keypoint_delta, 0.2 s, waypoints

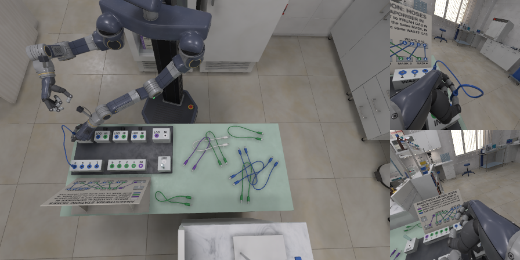R -528 822 418, 66 65 -38, -50 0 -87, 14, tips 17 27 107, 18 67 108, 6 44 74, -10 40 66, -22 39 60. L -634 1098 387, -81 57 12, 15 0 99, 3, tips 16 -34 106, 18 -58 109, 6 -45 62, -11 -43 56, -22 -42 51. Base. Camera 1963, 4 93 36, 100 -4 0

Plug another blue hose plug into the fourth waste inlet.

R508482512504499504500500496t501499499m500500500r500500500l500500500 L496522503499500496501500504t503482490i504519487m500500500r500500500l500500500 B500500500
